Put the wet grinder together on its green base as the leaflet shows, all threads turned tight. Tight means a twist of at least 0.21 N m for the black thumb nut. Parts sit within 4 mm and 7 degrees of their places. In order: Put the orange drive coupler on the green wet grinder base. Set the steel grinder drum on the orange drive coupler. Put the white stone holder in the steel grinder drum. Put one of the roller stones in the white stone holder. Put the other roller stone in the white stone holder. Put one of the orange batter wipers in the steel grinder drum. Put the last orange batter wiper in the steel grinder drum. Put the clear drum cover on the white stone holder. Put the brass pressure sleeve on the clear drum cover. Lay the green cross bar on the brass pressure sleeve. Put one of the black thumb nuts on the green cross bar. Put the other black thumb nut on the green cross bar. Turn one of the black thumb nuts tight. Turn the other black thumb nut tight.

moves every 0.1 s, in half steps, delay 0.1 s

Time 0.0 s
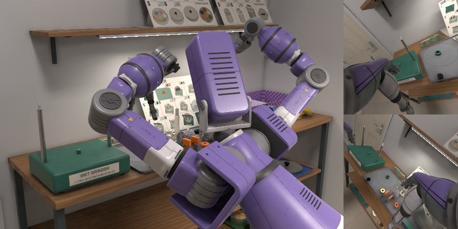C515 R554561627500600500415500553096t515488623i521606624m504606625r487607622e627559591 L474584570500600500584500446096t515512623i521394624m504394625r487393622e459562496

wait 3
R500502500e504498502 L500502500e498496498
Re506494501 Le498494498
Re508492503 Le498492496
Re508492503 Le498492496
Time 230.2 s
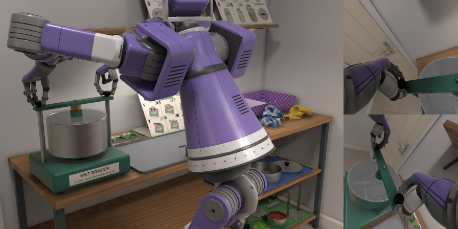C515 R437575622500600499409501542024t512527624i524567625m506564624r490541558e516508659 L384575579501600499574499432024t515472624i524433625m506433625r490459557e414513489

R494498499502590500500e425484456 L500500500502588500500i499508498r500499499
R494498499502586500500t507516496i499495499m500497499r499501499 L500498500502584500500m500509497r500499499
R494496499502584500500t508516496 L500498500502582500500
R494496499502584500500t508515496m500498499e432500451 L500498502500584500500e486544522
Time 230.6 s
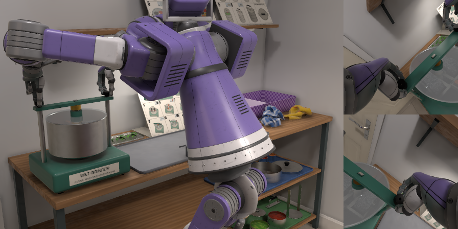C515 R437575621500600499443501582024t512526624i524566625m506565624r490542556e503506650 L384575579500600500530500404024t514472624i524433625m506433625r490458556e414518486

R492498501502592500500 L500498502500590500500e480554539
R492498501502604500500t508514497 L500500500500604498500
R494498501502590500500t509515497e446508450 L500498500502590500500
R494498501500552498500t509517496m500497499 L502498502502552500500
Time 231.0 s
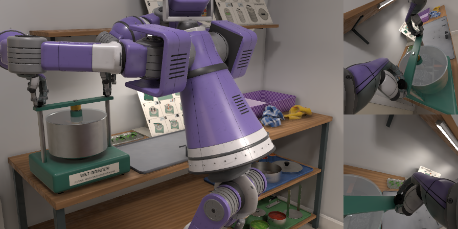C515 R437575621500600500512500599025t513526624i523566625m506566624r489543556e491508641 L384575579501600500459501409024t515473624i524434625m506433625r490457556e410526496

Rm500496499
L502498500498502500500i499507498m500507497r500499500
R496498502502500500500t508515496
hold
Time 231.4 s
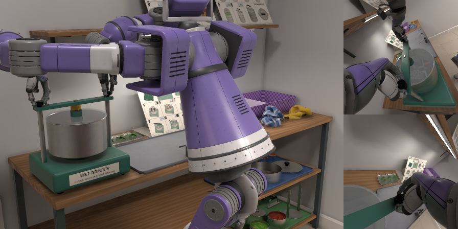C515 R437575621500600500519500598025t514527624i523567625m505566624r489543556e490508639 L384575579500600500453501412024t514473624i524434625m506433625r490457556e409527498

hold
R494498503500498500500t504507498i500498499m500498499 L500498500500496500500t501493498i500503499m500504499
R494498503500492500500t499500500i500499500m500501500 L500498500498490500500t500501500i500501500m500501500
R496498502500478500500t500499500i500501500 L500498500498478500500i500499500m500499500
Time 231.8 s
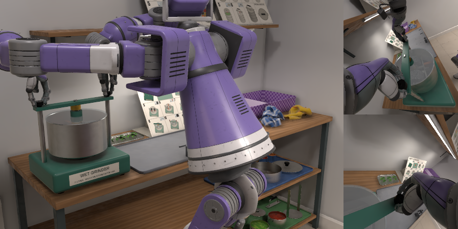C515 R437575621500600501517499598025t514526624i523567625m505566624r489543556e490507639 L384575579501600500454501411025t514474624i524434625m506433625r490457556e410527498

R498498502500462498500t500499500i500502500m500502500 L500500500500462500500t500501500i500498500m500498500
R500500500498438498500t501499500i500504500m500502500e533484526 L500500498500436502500t501501500i500497500m500497500
R500500500498418498500t501499500i500504500m500503500 L500500498498416502500t501502500i500497500m500497500
R502500502500408500500t501496499i500504500m500504500r500499504 L502500500500408500500t500503500i499496500m500497500e517474456
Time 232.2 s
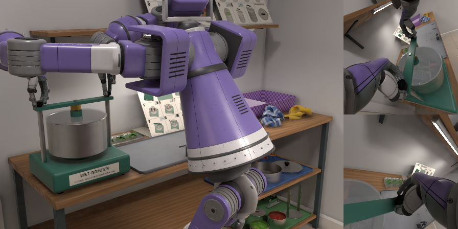C515 R436574621500600500484500599031t514523625i523569625m505569625r489543556e496505645 L384575579500600499487499401030t514476624i524431625m506431625r490457556e412525489

R502500502500408500500m501503500r500499505 L502500502502408500500t500503500
R502500502500408500500t501498500r501499505 L502500502502410500500i500498500r500502504
R502500500500408498500r501499505e572512548 L500502500500410500500m500499500r500503506
R500500500500406500500m500501501r501499505 L500500500500406500500t501501500r500503507
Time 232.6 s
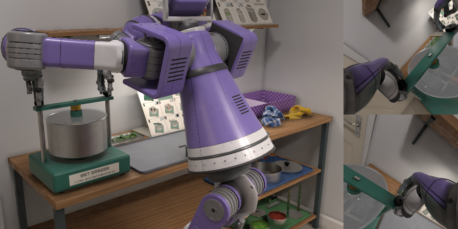C515 R436575621500600500428500569037t515520624i523572625m506572625r490541561e510506655 L384575579501600500548499412035t514479624i523428625m506428625r490458558e414521486

R500500502498406500500t500501500r500499504e573512538 L498498502500404500500m500499500r500501506
R502502502498406500500 L498500502500404500500i500499500r500500504
R500500502500408500500e548502519 L498500500498406500500
R500502502500414498500 L500502500498412500500r500500501
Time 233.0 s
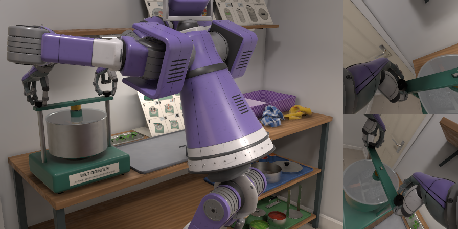C515 R437575621500600500401500510037t515520624i523572625m506573626r490540566e522508661 L384574579501600501592500460037t515479624i524427625m506427625r490460565e411518495

R498498502498418500500 L500500500498416500500r500500501
R498500502498422500500 L500500500498422500500
R498498500498418500500e494574515 L500500500498418500500
R498500500498414500500e475596509 L500502500498414498500
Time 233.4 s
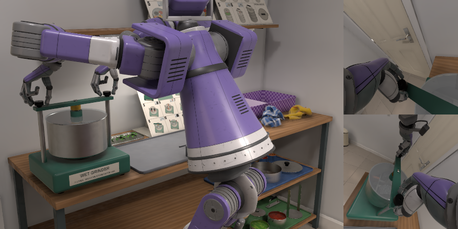C515 R436574621500600501415501448037t515521624i523572625m506573626r490540566e523515663 L384574579500600501597500525037t515479624i524427625m506427625r490460566e409517510

R500502502498408498500 L502504500498408498500e504484588
R500500500500398500500 L502500502498398498500e515460597
R500498498500404500500 L500498500498404500500e522450588
R500502498498442500500e456522481 L500498500498444500500
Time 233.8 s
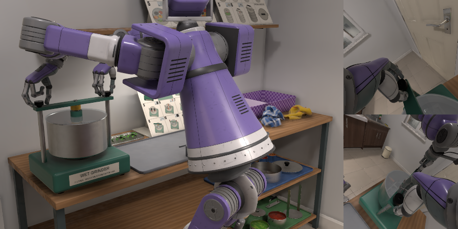C515 R436574622500600500465500406037t515521624i523572625m506573626r490540566e513527661 L384575579500600500561499579037t515479624i524427625m506427625r490460566e411511527

L500496500498478500500
hold
hold
hold
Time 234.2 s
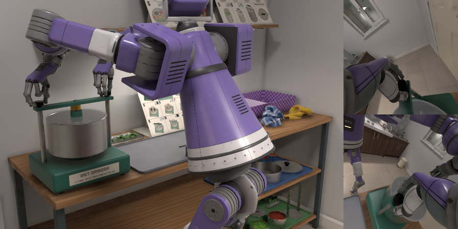C515 R436574621500600499474499403037t515521624i523572625m506573626r490540566e511529660 L384574579500600500553500585037t515479624i524427625m506427625r490460566e412510530

R500500500502502500500t500501500m500498499 L500502500500502500500t500499500i500501500m500502500
R500500500t500505500i500497500m500494499 L500502500500504500500t500496500i500504500m500505500
R500500500500506500500 L500500498500506500500
R500500500500510500500t500504500i500497500m500496500 L500500500500510500500t500496500i500504500m500505500
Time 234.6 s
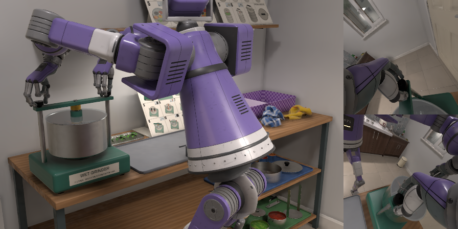C515 R436574621500600500472500404030t515524624i523570625m506568625r490540566e511529660 L384575579500600500555500584031t515477624i524430625m506431625r490460566e412510529

R500500500500522500500t500504500i500497500m500497500 L500500500500522500500t500497500i500504500m500504500
R500500500500538500500i500497500 L500500500500538500500t500499500i500501500m500501500
R500500502500568500500t500499500i500496500 L500498500502566500500t500492498i499503499m500504498r500500498e496486450
R500500500500592500500t501506498i500498499m500498499e559458519 L500498500502592500500t501485496i499506498m500506497r500500497
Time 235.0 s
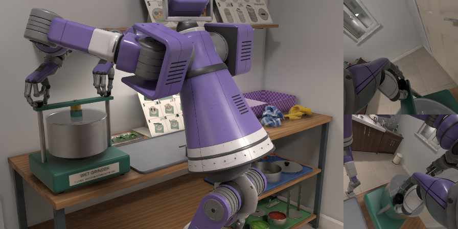C515 R436575621500600500454500411027t514526624i524568625m506566625r490540566e517527662 L384575579500600499570500571028t515475624i524432625m506433626r490460566e411509523

R502498500500598500500t503515496i499495498m500495498r500500497 L500498498500598500500t501482495i499508498m500508497
R500498500500592502500t504522494i499492498m500492497e537438504 L500498500500592500500t501482495i499508498m500508497r500500497
R500498498500586502500r500500497 L500498500500584500500t500481495i499510498m499510497r500500497
R500498496500584502500i499491498m500493498r500500497e502474496 L500498500502584500500e505510419
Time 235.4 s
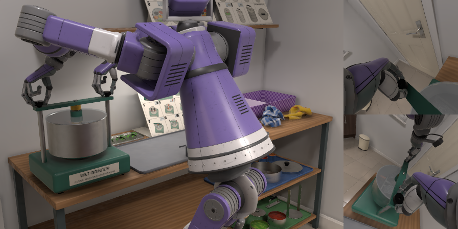C515 R436575622501600500409501458023t514527624i524567625m506563624r490540563e525516664 L384575579500600499599500513024t516472624i524433625m506434625r490459562e411509507

R498498496500586502500 L500498500502586500500m500511496r500500497
R496498496500590502500t505518495m500494498r500500497 L500498500502588498500t500489497i499506498m501507497
R496498496500598502500t505517495i499493498m500495498r500501497 L500500500502598498500t500491498i499505499m501506498r500499497e513522424
R496498496500602502500t505514497i499495499m500497499 L500500500502602498500r500499497
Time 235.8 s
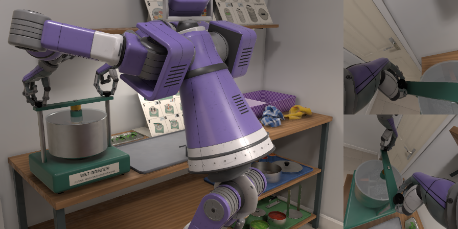C515 R437575622501600499404501527023t513526624i524566625m506563624r490541559e520514662 L384575579501600499584499446024t515473624i524433625m506433625r490459559e413512492

R496496496502596502500t506514497i499496499r500501497 L500500500502596500500t500490497m500507497
R494496497502590500500m500498499e421488457 L500500500502588500500t500488497i499507498m500508497r500499498
R494498497502584500500t507513497i499497499r500501498 L500500500500584500500t500489497
R494498499502584500500 L500498500500584500500t501488497r500498499
